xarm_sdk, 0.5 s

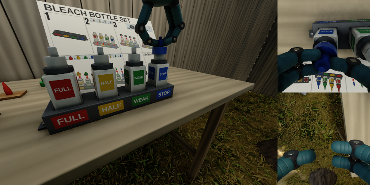R 358 -260 254, 1 1 -100, 94 34 1, 20, tips 0 -19 129, 12 18 131, -12 18 131. L 484 -57 149, 8 -9 -99, -39 91 -11, 10, tips 0 15 129, 12 -12 131, -12 -12 131. Base. Head 0 25. Camera 188 0 148, 91 0 -42, 0 -100 0
right.set_servo_cartesian([358.3, -260.1, 254.2, 179.5, -0.4, 110.0])
right.set_gripper_position(136)
right.move_thumb(0.0, -19.3, 129.5)
right.move_index(11.5, 17.9, 130.9)
right.move_middle(-11.5, 18.2, 130.8)
left.set_servo_cartesian([483.8, -56.9, 149.3, -173.5, 2.3, -156.7])
left.set_gripper_position(69)
left.move_thumb(0.0, 15.5, 129.5)
left.move_index(11.5, -11.6, 130.6)
left.move_middle(-11.5, -12.2, 131.4)
base.move(0.0, 0.0, 0.0)
head.move(0.0, 24.5)

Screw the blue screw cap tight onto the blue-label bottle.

right.set_servo_cartesian([358.4, -260.0, 254.2, 179.5, -0.4, 110.0])
right.move_thumb(0.0, -19.2, 129.5)
right.move_index(11.5, 18.0, 130.8)
right.move_middle(-11.5, 18.3, 130.7)
left.set_servo_cartesian([484.0, -57.3, 145.7, -173.5, 2.3, -156.7])
left.set_gripper_position(0)
left.move_thumb(0.0, 3.6, 122.5)
left.move_index(11.5, -1.5, 124.4)
left.move_middle(-11.5, -0.1, 124.1)
base.move(0.1, -0.1, 0.0)
